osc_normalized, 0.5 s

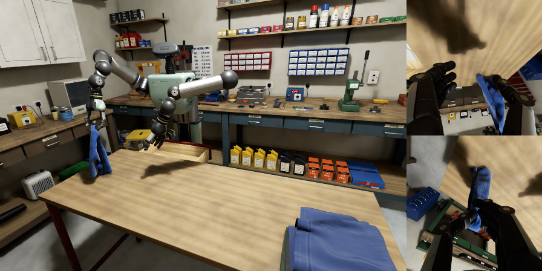R 643 -114 1121, 30 -2 -95, -63 74 -21, 0, tips 0 -5 142, 23 5 144, 0 14 147, -23 6 145. L 540 151 1008, 20 -45 -87, 98 9 18, 69, tips 0 44 145, 23 -43 146, 0 -42 146, -23 -42 146. Base. Camera 1350 852 1463, -84 -40 -37, -41 91 -5

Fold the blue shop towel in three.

[-0.089, 0.039, 0.326, -0.142, -0.106, 0.424, 1.00, 0.000, 0.000, 0.000, 0.000, 0.000, 0.000, 0.000, 0.000, 0.000, 0.000, 0.000, 0.000, 0.081, -0.040, -0.022, -0.160, 0.001, -0.001, -0.11, 0.000, 0.000, 0.000, 0.000, 0.000, 0.000, 0.000, 0.000, 0.000, 0.000, 0.000, 0.000, 0.000, 0.000, 0.000]
